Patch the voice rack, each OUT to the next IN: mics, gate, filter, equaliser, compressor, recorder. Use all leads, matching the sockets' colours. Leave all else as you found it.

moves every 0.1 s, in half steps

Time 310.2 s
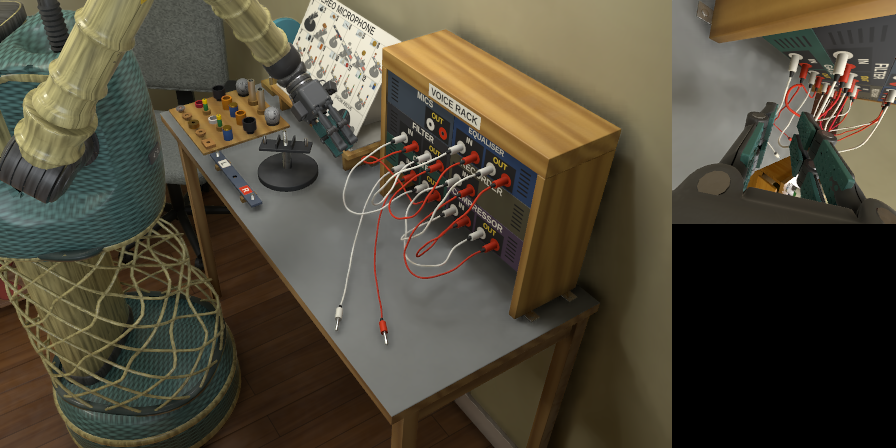C540 R493702568558561447529423443027e421578527

R393494449521564514500e477484450
R404502445525576513500e491498437
R414506442529580512500e494502424
R426508438531580510500e491504410
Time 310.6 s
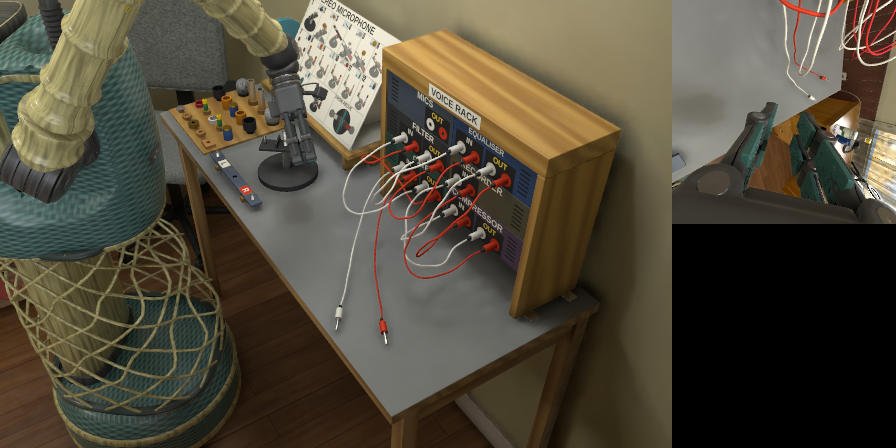C540 R470702555517578440494440420027e417576514

R443514426531580504500e488508394
R466522415531582500500e485516381
R493528409532580495500e486524376
R519534408531578491500e485530379
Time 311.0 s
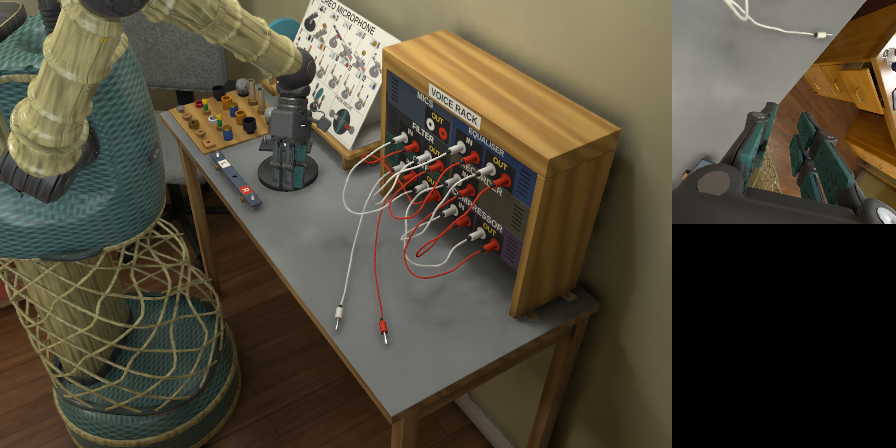C540 R464707536488591459446460426027e413579490

R538536410528578488500e485534389
R551538412525578484500e481536400
R559536412522576479500e477532411
R559538410519574475500e473528422
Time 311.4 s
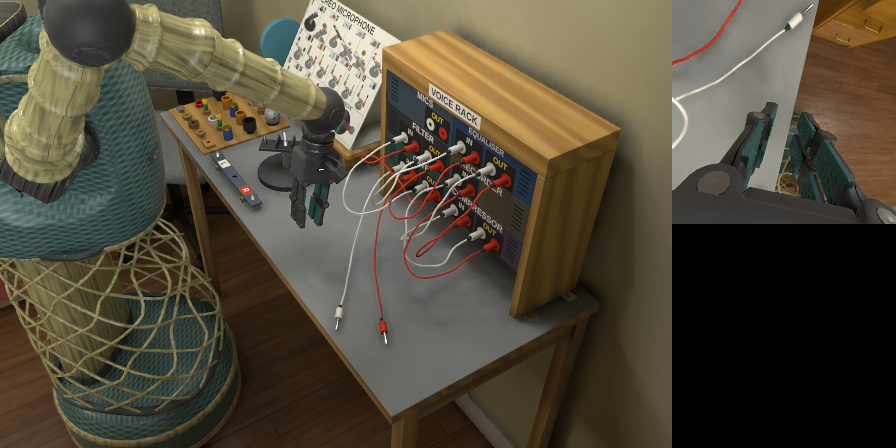C540 R476715517485598487409481464027e410586468

R559540404515572474500e472522436
R561544401511568473500e477520450
R559552400508552478500e491524459
R552558407503534483500e507530468
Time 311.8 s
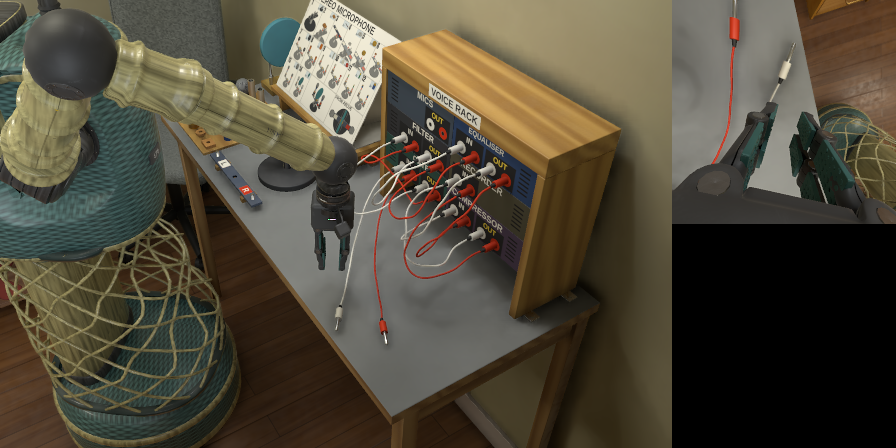C540 R489726496497600500400498506027e406592455

R533558436
R516548468499504496500
R505528493
hold
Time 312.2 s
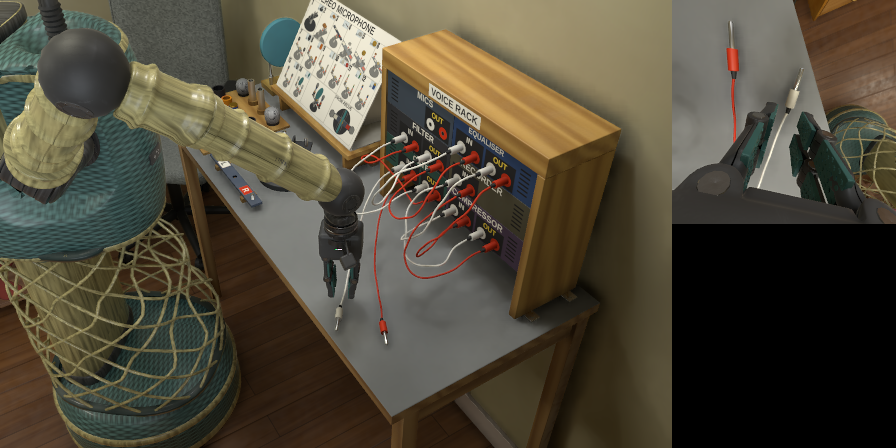C540 R492734489500600500401500511027e410597452

R500498502498498498500
R500498500
R500502500
R498512500
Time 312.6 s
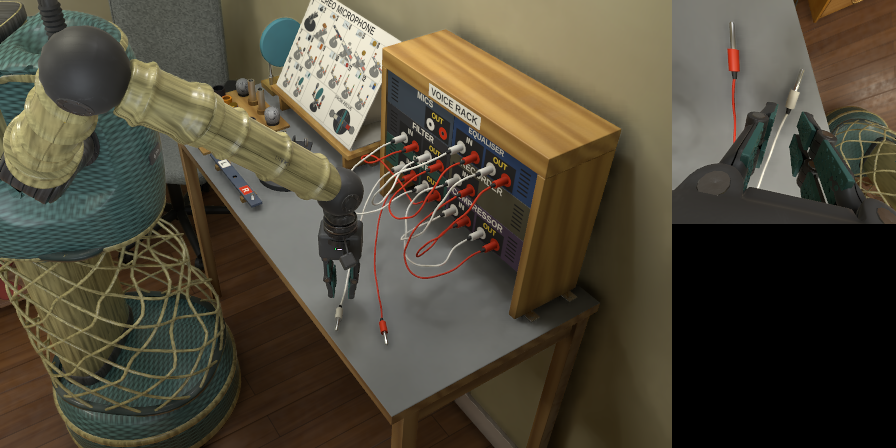C540 R492735489501600499401501511027e410597453

R496524501498500500500
R496538501e524512505
R496544501498500500500e528518504
R496540499e524516505
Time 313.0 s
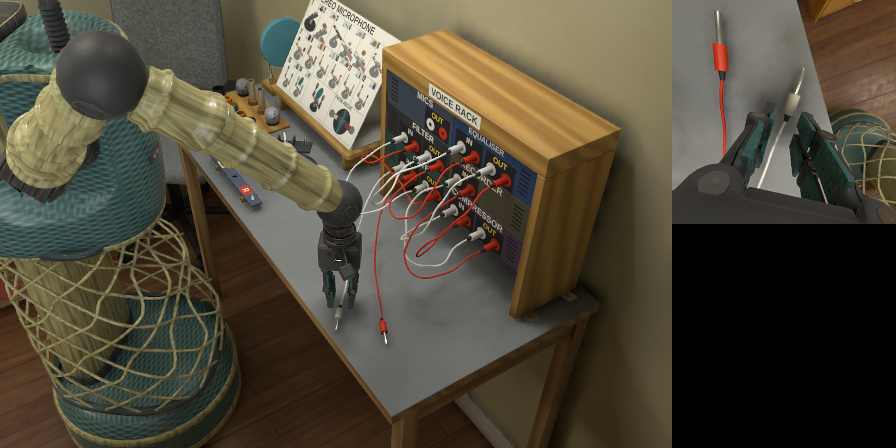C540 R491743489500600498401500511027e414599454

R498532498e520514506
R498522500e513510503
R498514500
R500506500
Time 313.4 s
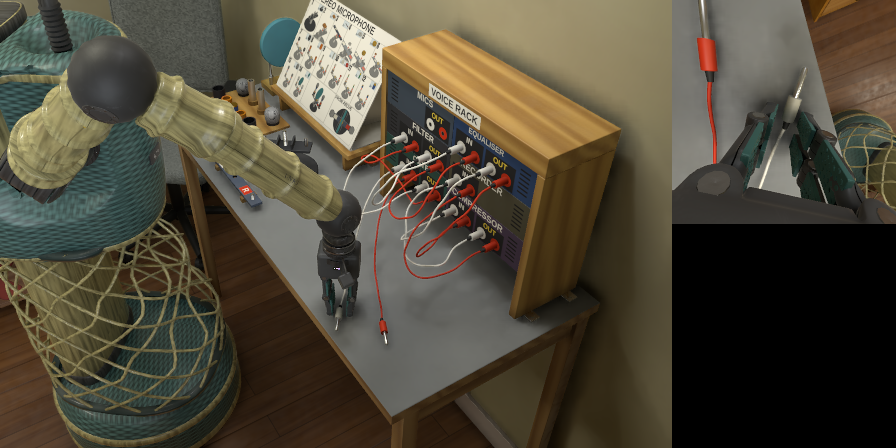C540 R491747489500600498401500511027e417601455

R500502500
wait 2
R500502500498500500490
R500502500498500500490
R500502502500500500490
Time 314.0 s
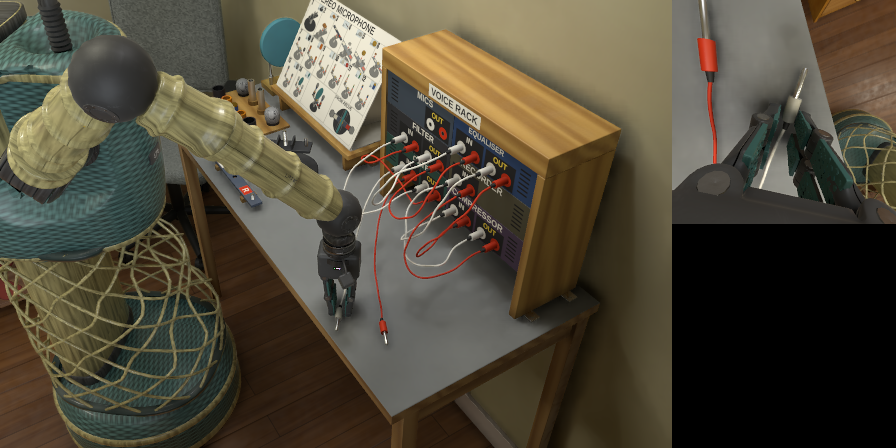C540 R491747489500600497401500511018e418601455

R500502502500500500491
R498502500500500500483
hold
R500496502
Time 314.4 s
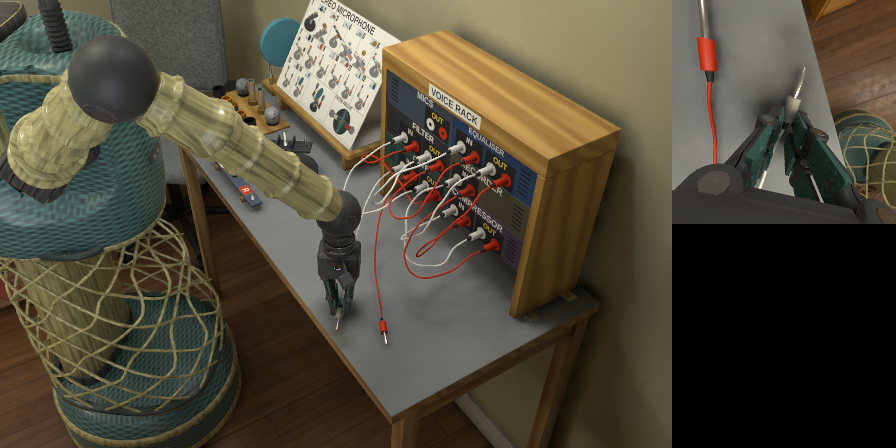C540 R491747489500600498401501511013e417601455

R498486502
R498460509e479484498
R495428517500496500500e462472496
R493404524500480500500e449466490
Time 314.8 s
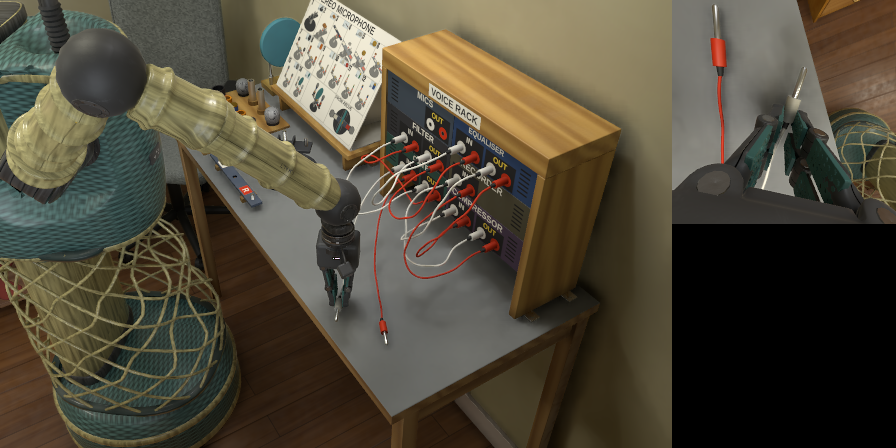C540 R491739490500600498400501509013e413598455

R486396532500456502500e440474478
R481400535500438502500e440486468
R478412531500428502500e445496461
R480420529500424502500e453504461
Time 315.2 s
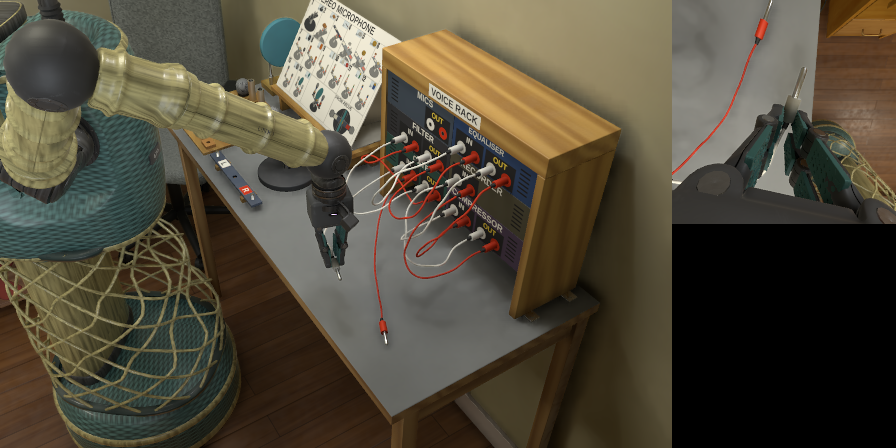C540 R487720496501600498403500475013e400593449

R481422526500424502500e457508462
R481422526500424502500e462510463
R481422526500424500500e466512466
R485426526500424502500e475514470
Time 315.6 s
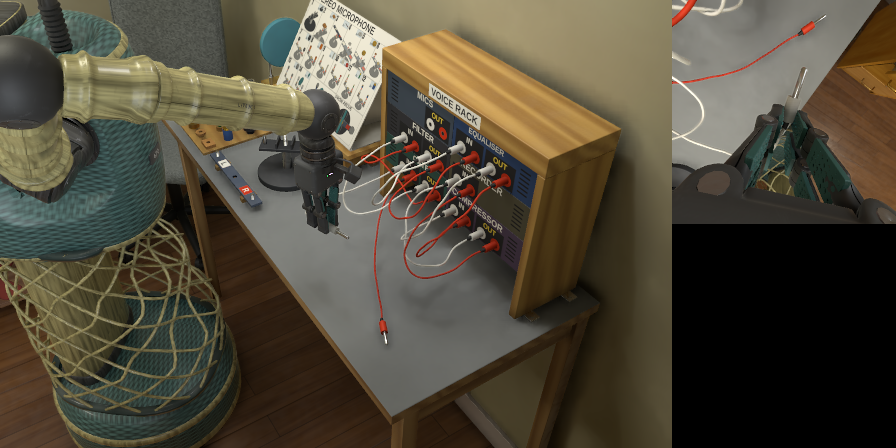C540 R482701503502600498438500422013e391595441

R491426524500424502500e483514477
R500426527500426502500e492514483
R504428530500426502500e504512489
R517434533500424500500e518510498
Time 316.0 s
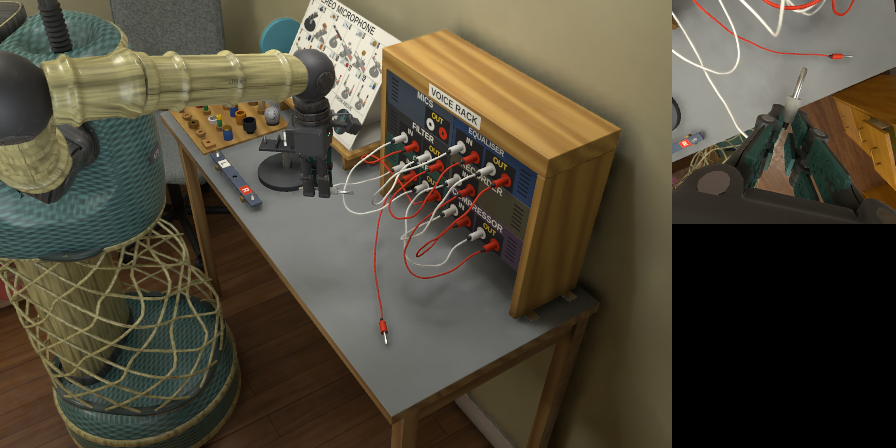C540 R481686508502600499483499402013e389598437

R530442537500424500500e530510508
R546454541500430502500e547510519
R561470546500438502500e563510530
R570486549500454500500e569506538
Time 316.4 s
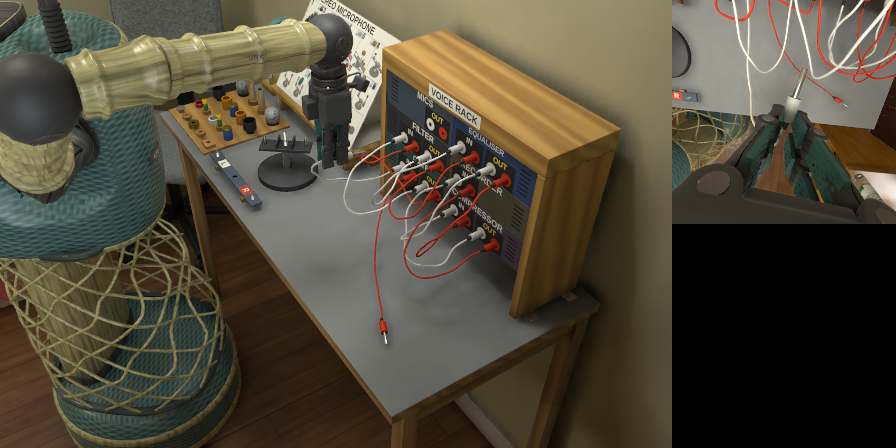C540 R490674517501600500541500409013e399600441

R570498549500474498500e564502544
R562502544502490498500e559500545
R558504541e552502544
R553506536e548502541
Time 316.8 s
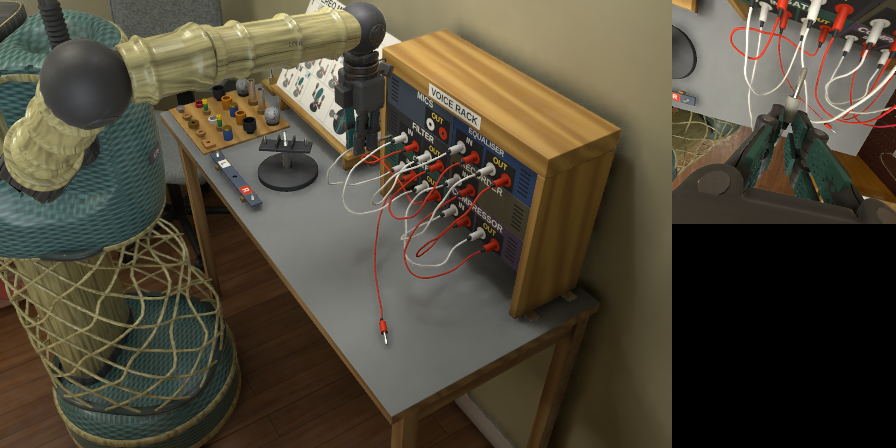C540 R504674526501600501552500415013e412600451

R548506533e541502538
R543504530e536502535
R538502527e533504532
R536502523e531506528
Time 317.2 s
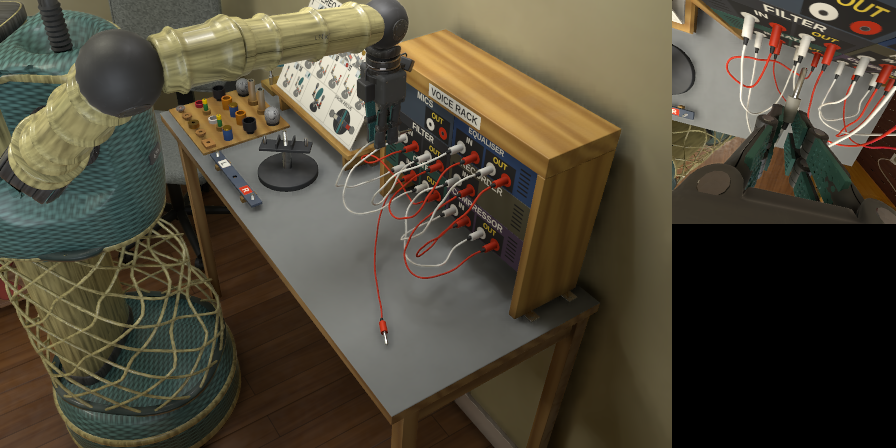C540 R514674533502600501552500414013e420601459

R533502520
R526502517
R517500513
R510500508
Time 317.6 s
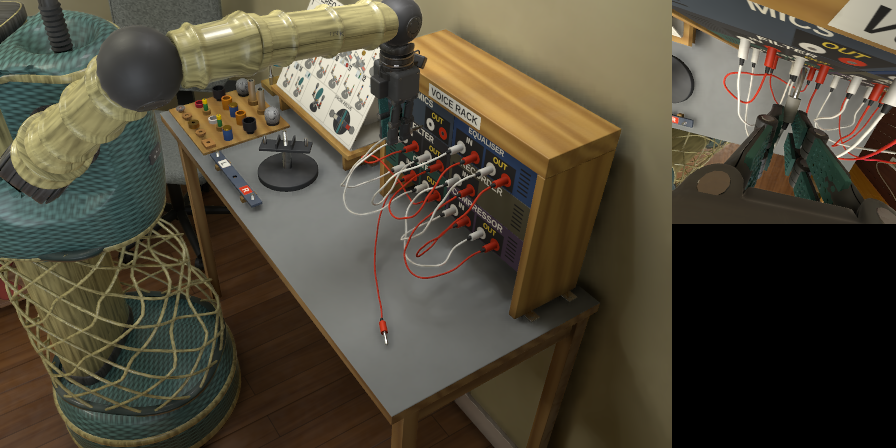C540 R520675537502600501552500414013e425602463

hold
hold
hold
R504498501500498500500
R509498502
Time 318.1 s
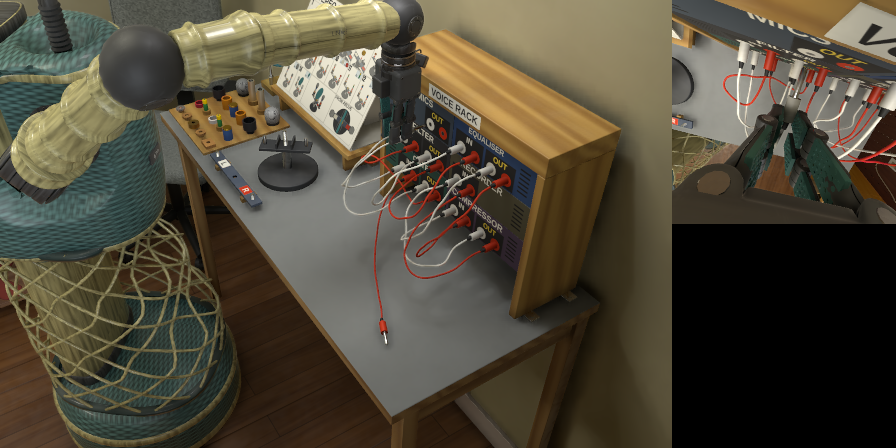C540 R521675537502600501552500415013e425602464

R509498504
R509498504
R509502506500500498500
R512508510
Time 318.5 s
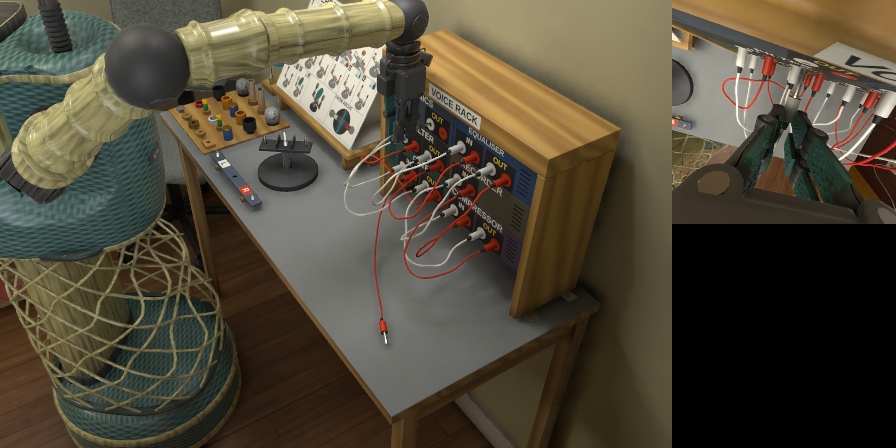C540 R523675538502600501552499415013e427602466

R514506509
R512500508
hold
hold
